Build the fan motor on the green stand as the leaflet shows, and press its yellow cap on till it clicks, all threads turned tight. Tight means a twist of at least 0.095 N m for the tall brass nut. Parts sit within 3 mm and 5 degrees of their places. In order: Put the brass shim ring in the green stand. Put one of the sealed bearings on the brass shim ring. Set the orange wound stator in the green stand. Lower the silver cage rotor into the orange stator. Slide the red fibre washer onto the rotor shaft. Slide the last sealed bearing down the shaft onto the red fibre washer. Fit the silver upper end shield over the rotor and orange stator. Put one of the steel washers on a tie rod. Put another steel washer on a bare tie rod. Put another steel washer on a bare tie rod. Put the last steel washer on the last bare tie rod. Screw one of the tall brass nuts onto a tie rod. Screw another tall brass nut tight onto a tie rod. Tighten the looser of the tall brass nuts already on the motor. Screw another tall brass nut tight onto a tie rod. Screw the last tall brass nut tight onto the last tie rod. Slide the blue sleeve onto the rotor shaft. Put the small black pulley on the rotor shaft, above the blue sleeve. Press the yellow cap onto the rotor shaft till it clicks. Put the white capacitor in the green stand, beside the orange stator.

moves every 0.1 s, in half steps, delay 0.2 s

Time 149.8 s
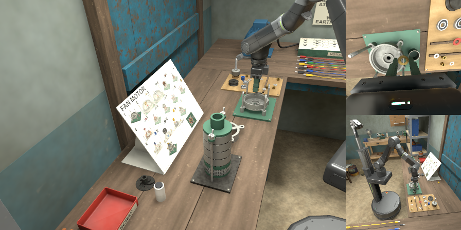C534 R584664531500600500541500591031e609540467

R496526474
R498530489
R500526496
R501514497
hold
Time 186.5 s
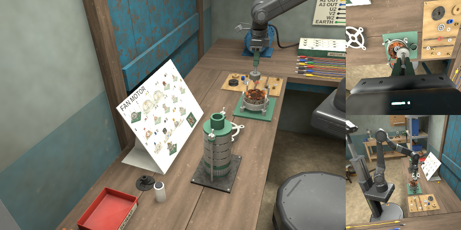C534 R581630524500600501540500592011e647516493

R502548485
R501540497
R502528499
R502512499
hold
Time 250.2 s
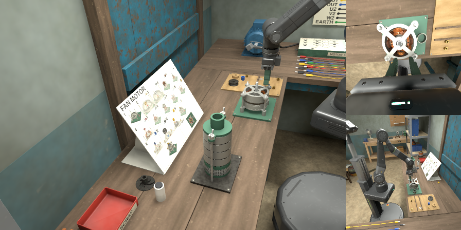C534 R592648519500600500540500592031e644517491

R527528603
R527528603
R527530603
R527532603
R526534602
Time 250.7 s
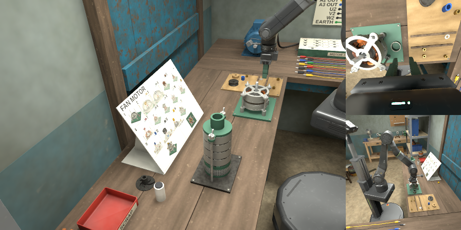C534 R598654546500600499540501592031e637521505

R525534600
R525536600
R525538597
R524540591
R520540577
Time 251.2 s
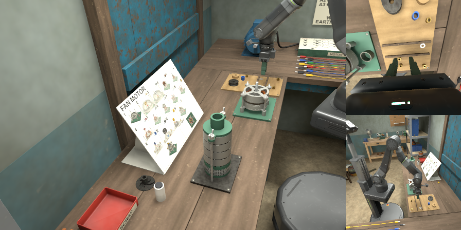C534 R605664574500600499540501592031e631529524

R514538557
R510534534
R505528516
R502520503
hold
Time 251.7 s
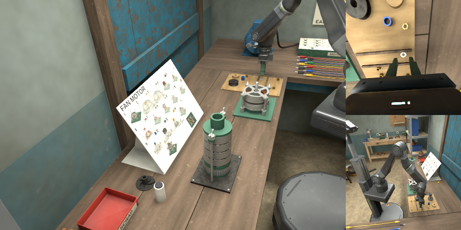C534 R609674590500600500540500592031e628539540

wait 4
R501498497
hold
hold
hold
R501512497
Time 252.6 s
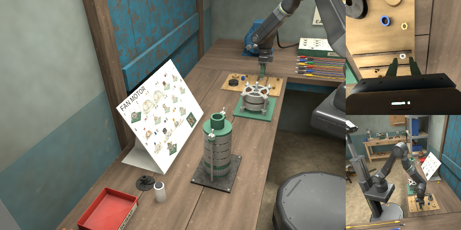C534 R609676590500600500540500592031e627540542

R500524496
R500528496
R501522497
R502512499
R502502499
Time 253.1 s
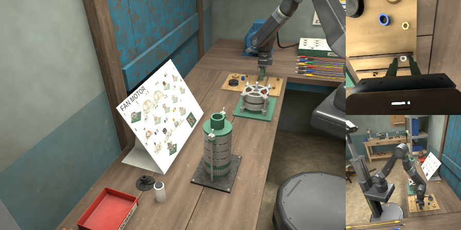C534 R609681589500600500540500592031e625543544

hold
R502500499500500500496
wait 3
R502500499500500500496
hold
R502500499500500500496
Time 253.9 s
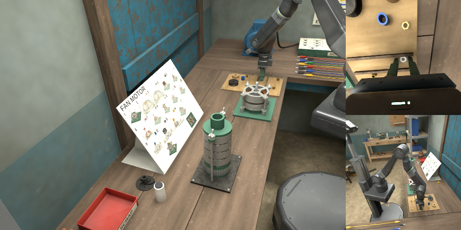C534 R609681589500600500540500592027e625543544

hold
R501500497500500500496
hold
hold
hold
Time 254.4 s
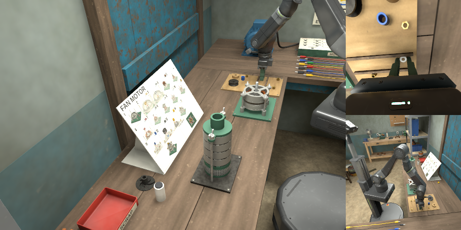C534 R609681589500600500540500592020e625543544

R500486500
R499468498
R496452490
R491444478
R478440457
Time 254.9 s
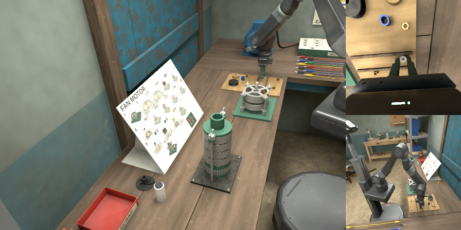C534 R609679589500600500540500592019e626542543

R468442437
R458448422
R454456415
R452460412
R454464411
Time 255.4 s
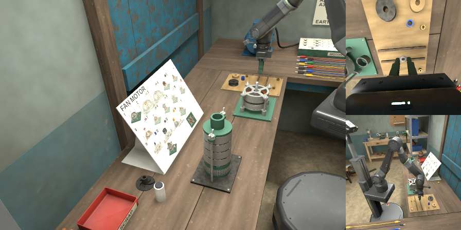C534 R601663574500600500540500592019e629531528

R453466409
R453468409
R452472408
R452472408
R453472409
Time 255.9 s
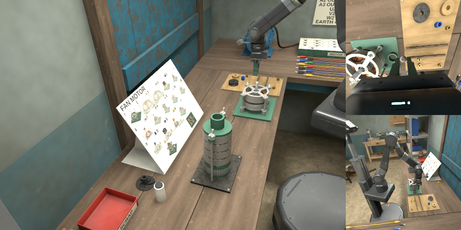C534 R587654550500600500540499592019e630525510

R451472410
R451474410
R452476412
R459480419
R465486432
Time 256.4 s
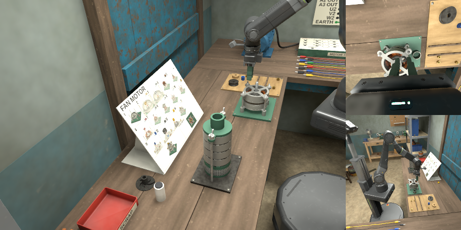C534 R575647528500600501540499592019e631522497

R473492449
R482500464
R491510482
R499516494
R502512499
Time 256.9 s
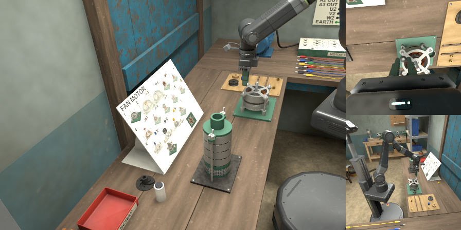C534 R566645511500600500540500592019e630522490

hold
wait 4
R504500502
hold
hold
hold
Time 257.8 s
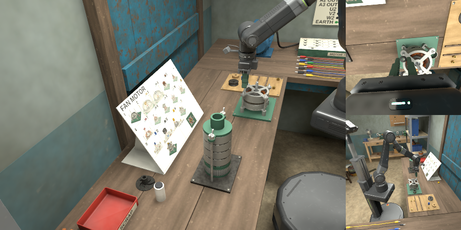C534 R566647511500600500540500592019e628523490

R501512502
R501526502
R501530502
R503524501
R503516501
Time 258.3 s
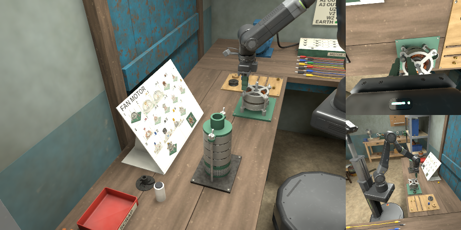C534 R566651511500600500540500592019e626524490

R502508499
R502502499
R502502499
R503508501
R503514501
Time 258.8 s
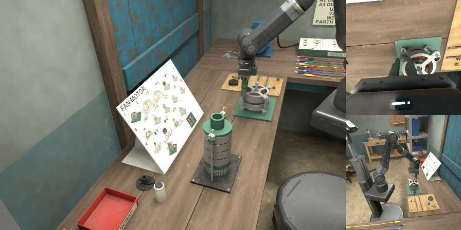C534 R566654511500600500540500592019e623525490

R503516501
R503512501
hold
hold
R502502499
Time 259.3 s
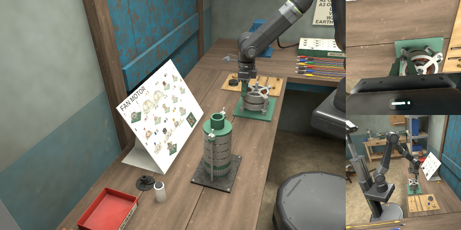C534 R566657511500600500540500592019e620526490

hold
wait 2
R501500502500500500510
R501500502500500500509
hold
hold
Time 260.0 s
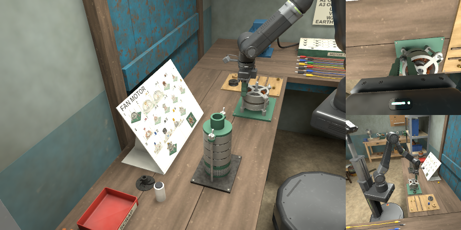C534 R566657511500600500540500592019e620527490

R503492501
R503478501
R504462502
R507448503
R514446515500498500500
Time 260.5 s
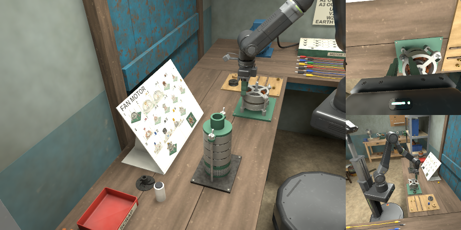C534 R566655511500600500540500592028e622526490

R526454531500496500500
R543470551500492500500
R556486567500488500500
R562498577500484500500
R567508581500482500500
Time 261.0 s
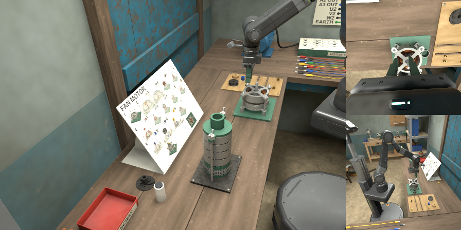C534 R571644518500600500537500593028e633521492

R567516581502480499500
R567522581502478499500
R566526579502480499500
R565530577500480500500
R563538574500482500500
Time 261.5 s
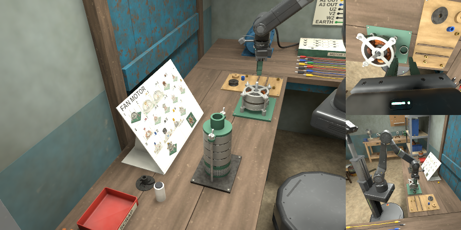C534 R588647539500600500520500598028e638520501

R559546572502484499500
R554554563502488499500
R543560551502492499500
R531562538503494501500
R518560522
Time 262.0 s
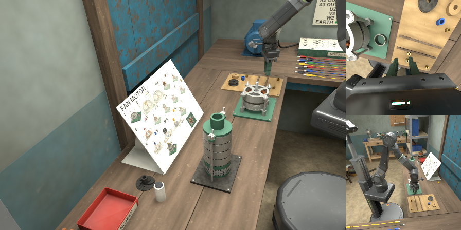C534 R605659560500600499505501600028e635524515

R510550508
R504536502
R502520499500500500500
R502508499
hold
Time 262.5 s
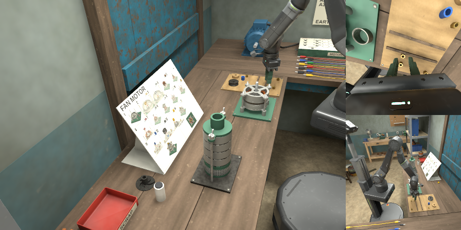C534 R609673564500600500502500600028e628531526

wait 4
R501498497
hold
R501498497
hold
hold
R501514497
R499526498
